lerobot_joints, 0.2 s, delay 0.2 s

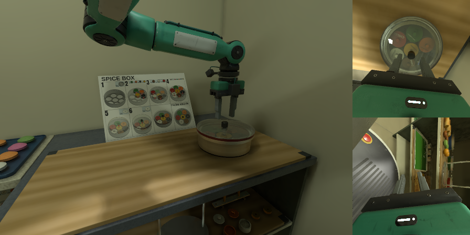R joints -4 6 -93 41 -139 -27 67, 52 96 519, 22 81 -55, 29 48 83, 34. L joints 65 52 -86 108 70 -80 98, 525 266 952, 0 1 -100, 66 -75 0, 50. Torso joints 785. Base. Camera -72 239 1127, 89 32 -31, 34 -94 -2
{"right_j1.pos": -4.2, "right_j2.pos": 5.5, "right_j3.pos": -92.9, "right_j4.pos": 40.6, "right_j5.pos": -139.1, "right_j6.pos": -27.3, "right_j7.pos": 67.3, "right_grip.pos": 31, "left_j1.pos": 65.0, "left_j2.pos": 52.5, "left_j3.pos": -86.2, "left_j4.pos": 107.6, "left_j5.pos": 70.0, "left_j6.pos": -79.5, "left_j7.pos": 97.8, "left_grip.pos": 46, "t1.pos": 785.1, "forward.pos": 0.0, "left.pos": 0.0, "turn_left.pos": 0.0}

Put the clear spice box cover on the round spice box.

{"right_j1.pos": -4.2, "right_j2.pos": 5.5, "right_j3.pos": -93.0, "right_j4.pos": 40.6, "right_j5.pos": -139.1, "right_j6.pos": -27.3, "right_j7.pos": 67.3, "right_grip.pos": 31, "left_j1.pos": 71.2, "left_j2.pos": 54.3, "left_j3.pos": -84.5, "left_j4.pos": 111.5, "left_j5.pos": 75.8, "left_j6.pos": -85.2, "left_j7.pos": 98.5, "left_grip.pos": 46, "t1.pos": 785.2, "forward.pos": -0.1, "left.pos": 0.0, "turn_left.pos": 0.0}
